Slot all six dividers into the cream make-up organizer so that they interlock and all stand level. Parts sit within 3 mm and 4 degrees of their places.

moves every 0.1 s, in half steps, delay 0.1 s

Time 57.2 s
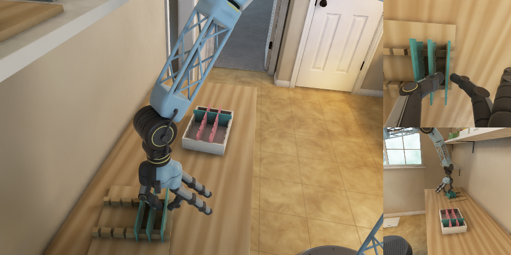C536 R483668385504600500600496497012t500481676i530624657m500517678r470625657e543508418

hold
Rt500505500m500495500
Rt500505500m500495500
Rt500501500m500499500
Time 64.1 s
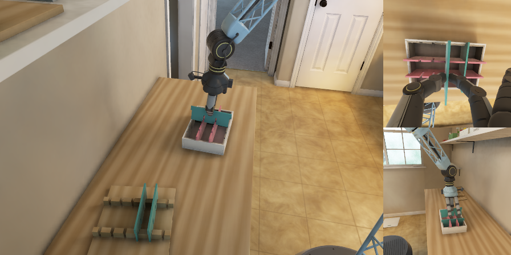C536 R522657495495599509524492597000t500488675i530627655m500510677r470626655e601500487

R502506498
R502504498500500498500
hold
R498504500498500496500
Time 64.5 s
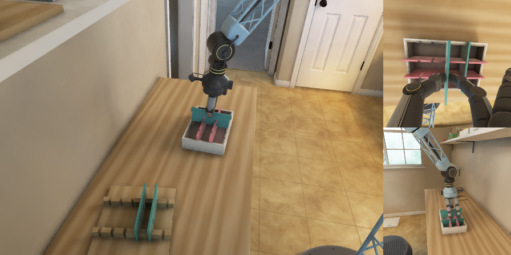C536 R522658495496599509524492597000t500488675i530627655m500510677r470626655e600501487

R496506500497500494500
R496510500497500492500
R494510501499500492500
R496510500
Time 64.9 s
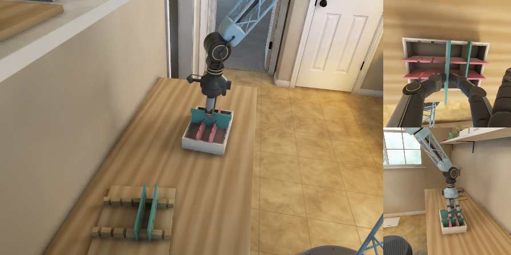C536 R521659495499600508524493597000t500488675i530627655m500510677r470626655e599504488

R496510502500500498500
R500510502
R500512500
R500512500
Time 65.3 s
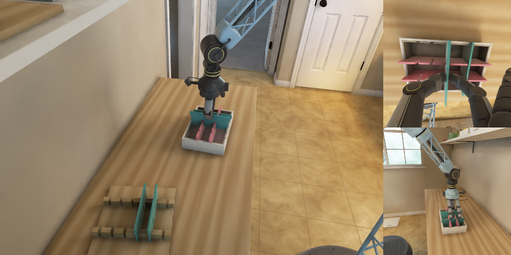C536 R521662495502600507524492597000t500488675i530627655m500510677r470626655e598507487

R500512500
R502510500
R500510500
R500512500
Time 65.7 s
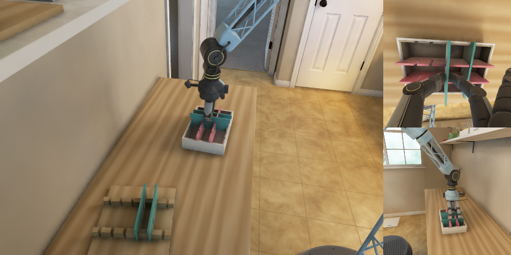C536 R521664495502600507524492597000t500488675i530627655m500510677r470626655e597509488

R500512500e492506497
R500512500e492506497
R500510498e492506497
R500512498
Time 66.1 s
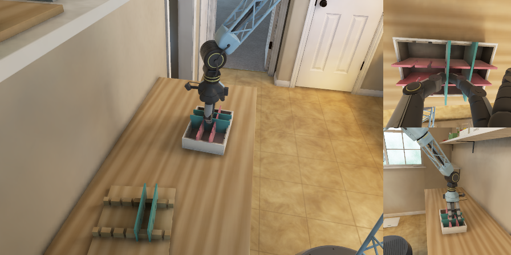C536 R521667495502600507524492597000t500488675i530627655m500510677r470626655e596510487

R500510500
R500508500
hold
hold
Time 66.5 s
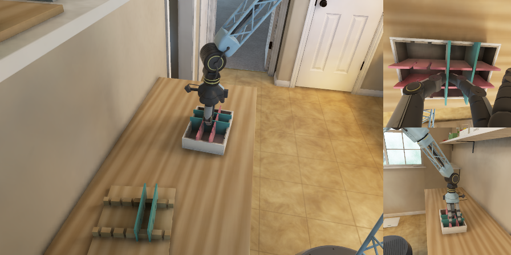C536 R521669495502600507524492597000t500488675i530627655m500510677r470626655e595512487

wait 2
Rt500511495i500501499m500482492r500499501
Rt500503499i500501500m500496498
Rt500499500m500501500r500501500
Rr500501499
Rt500499500i500502498
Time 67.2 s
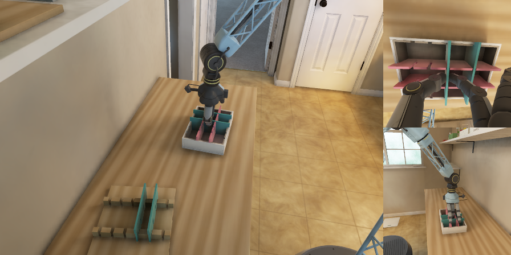C536 R521669495502600507524492597002t500487675i530624657m500512678r470626655e595512487

Rt500499500m500500499
Rt500496500m500503500
Rt500496500m500504500
hold
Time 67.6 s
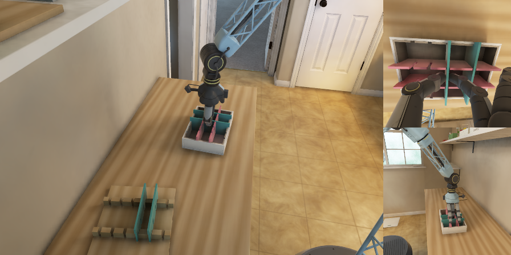C536 R521669495502600507524492597005t500485676i530624658m500513678r470626655e595512487

Rt500498500i500502498r500499501
R500496500
R500482500t500499500r500499502
R497464494500502500500
